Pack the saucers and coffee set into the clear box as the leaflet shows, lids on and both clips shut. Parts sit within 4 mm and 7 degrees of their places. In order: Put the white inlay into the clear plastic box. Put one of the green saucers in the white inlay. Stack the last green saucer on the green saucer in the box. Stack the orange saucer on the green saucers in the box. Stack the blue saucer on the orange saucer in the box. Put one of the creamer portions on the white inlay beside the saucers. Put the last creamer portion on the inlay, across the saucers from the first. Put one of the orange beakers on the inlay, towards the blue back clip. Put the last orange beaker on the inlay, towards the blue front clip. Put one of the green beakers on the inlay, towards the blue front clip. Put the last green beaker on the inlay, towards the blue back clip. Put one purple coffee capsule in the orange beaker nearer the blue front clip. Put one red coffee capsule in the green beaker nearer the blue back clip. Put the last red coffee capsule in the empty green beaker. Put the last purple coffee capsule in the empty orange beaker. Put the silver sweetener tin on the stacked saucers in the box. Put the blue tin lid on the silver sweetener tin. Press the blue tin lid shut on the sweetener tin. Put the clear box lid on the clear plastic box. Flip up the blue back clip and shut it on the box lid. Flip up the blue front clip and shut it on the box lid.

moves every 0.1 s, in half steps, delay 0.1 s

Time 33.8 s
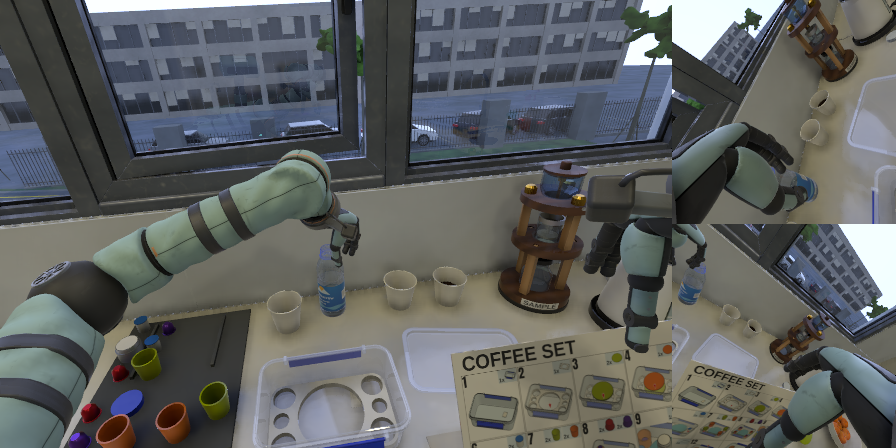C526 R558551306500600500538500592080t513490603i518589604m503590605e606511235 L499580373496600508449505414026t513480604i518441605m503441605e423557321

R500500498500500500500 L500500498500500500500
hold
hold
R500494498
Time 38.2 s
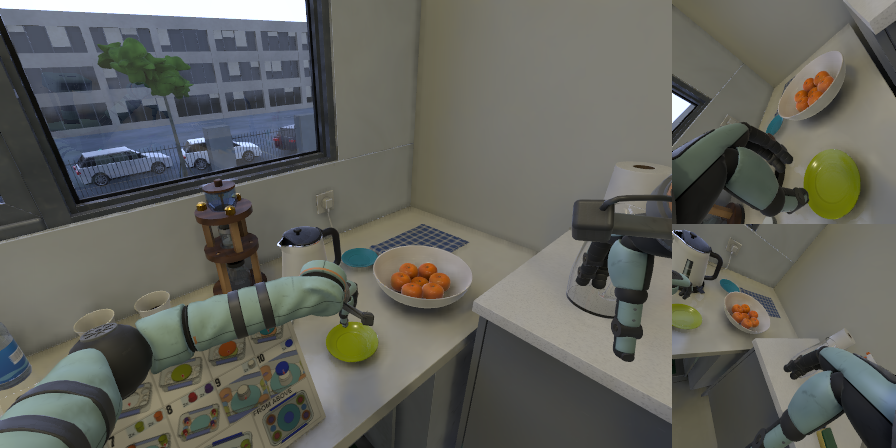C526 R558553307500600500538500592080t513490603i518589604m503590605e607512236 L500623382501598518474518405030t513482604i518439605m503439605e426584318

L499596514510482496500
L499592514510482496500e533548485
L500574510508484496500
L500550506506490496500
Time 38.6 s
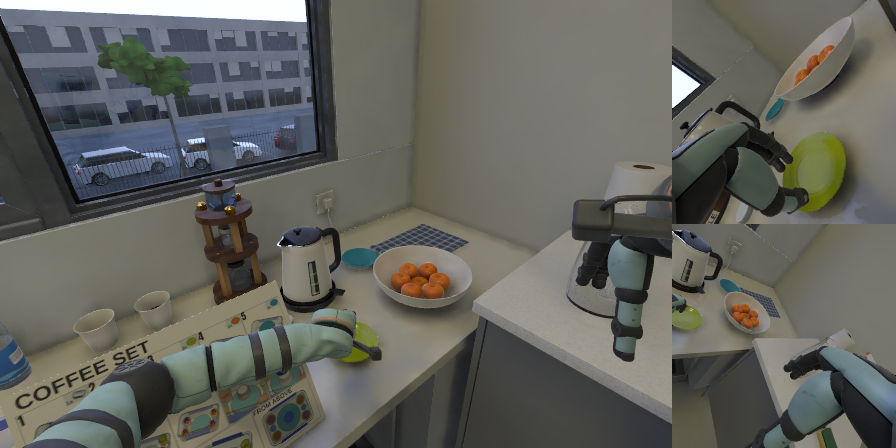C526 R558553307500600500538500592080t513490603i518589604m503590605e606512236 L499644386502597524488524404030t513482604i518439605m503439605e432594315

L500526502
L500506498500498500500
L500496498500498500500
hold
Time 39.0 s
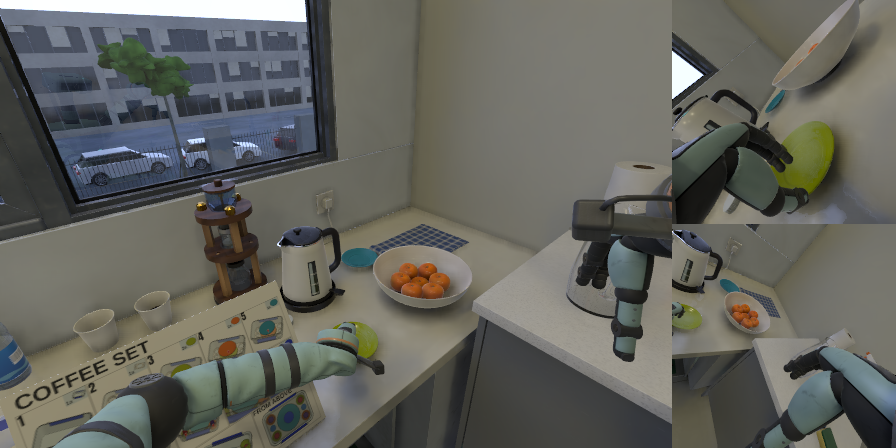C526 R558553307500600500538500592080t513490603i518589604m503590605e606512236 L500650386502597525492526404030t513482604i518439605m503439605e434597314

L500498498
L500510498
L500524500
L500528502
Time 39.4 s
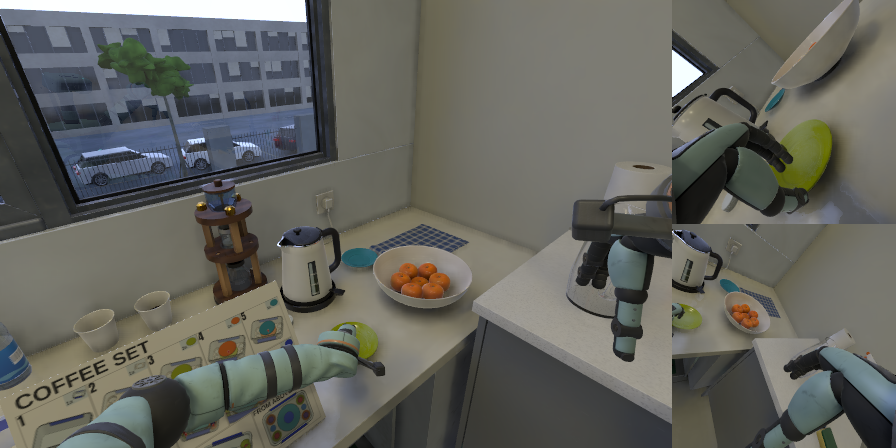C526 R558553307500600500538500592080t513490603i518589604m503590605e606512236 L500653387502597526492526404030t513482604i518439605m503439605e435598314

L502526502
L502518506
L500508510
L498500506
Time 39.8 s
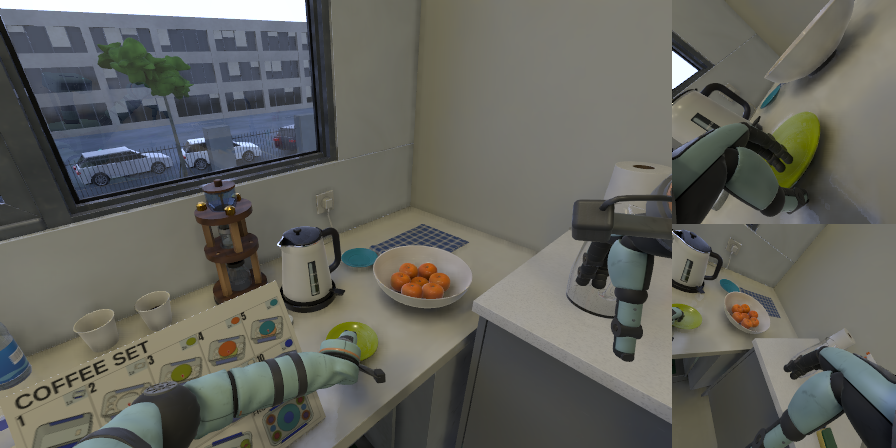C526 R558553307500600500538500592080t513490603i518589604m503590605e606512236 L500658389502597526492526404030t513482604i518439605m503439605e438599313

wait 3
Lt500497500i500503500m500503500
Lt500495500i500505500m500505500
Li500505500m500505500
Lt500496500i500505500m500505500
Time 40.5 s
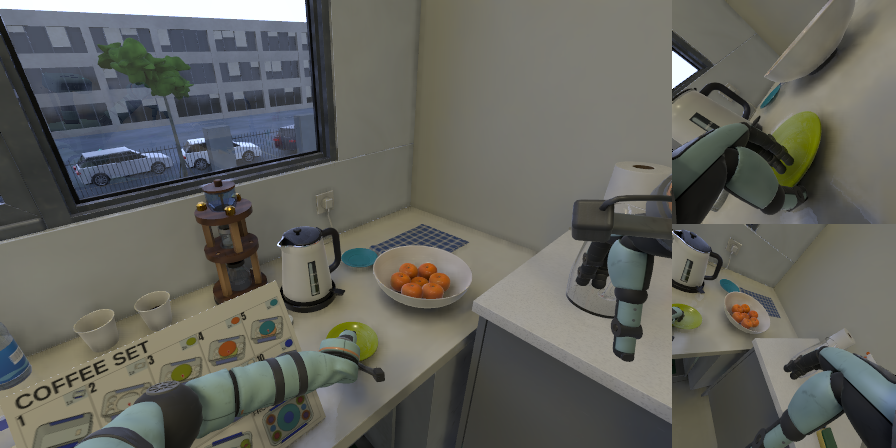C526 R558553307500600500538500592080t513490603i518589604m503590605e606512236 L500658389502597526492526404022t513478604i518443605m503444605e438599313

L500496498t500496500i500505500m500505500
Li500505500m500506500
Lt500496500i500505500m500506500
Lt500496500i500505500m500506500
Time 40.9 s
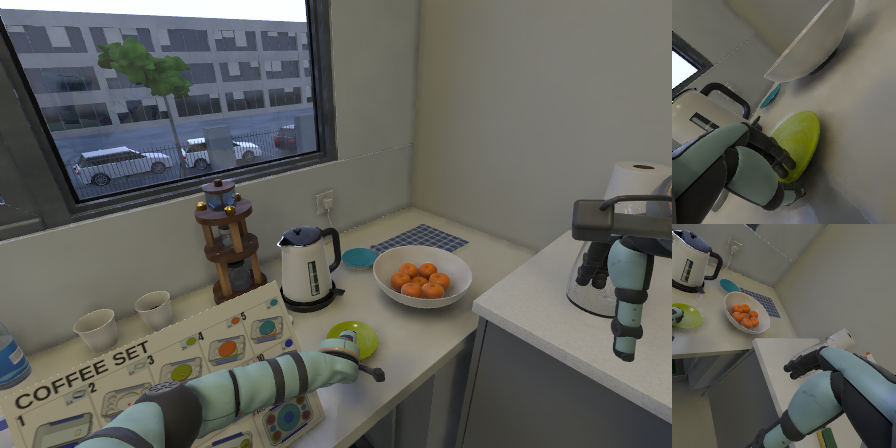C526 R558553307500600500538500592080t513490603i518589604m503590605e606512236 L500658389502597526492526404012t513475604i518449605m503450606e438599313

Lt500496500i500506500m500506500
Lt500501500i500506500m500501499
Li500506500
Lt500491498i500504498m500505498
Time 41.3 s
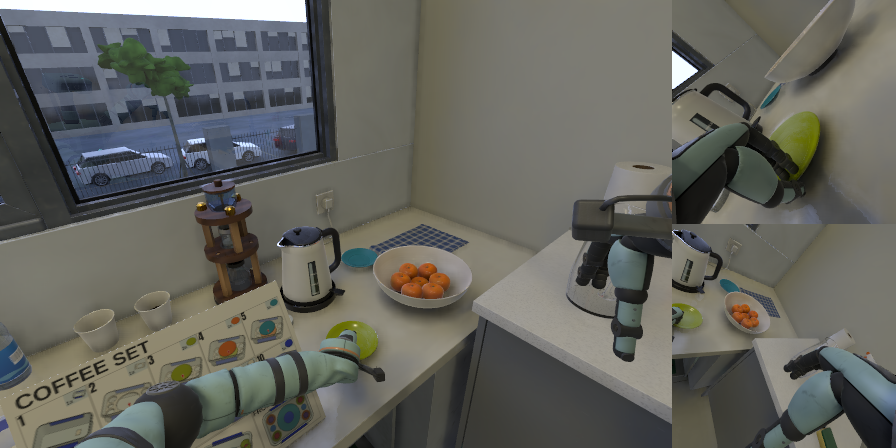C526 R558553307500600500538500592080t513490603i518589604m503590605e606512236 L500658389502597526492526404010t513476605i518455606m503452605e438599313

Lt501485496i499506497m500506498
Lt501488497i499503498m500505499
L500496500t501488496i500503498m500505498
L500478502t501487496i500504498m501506497
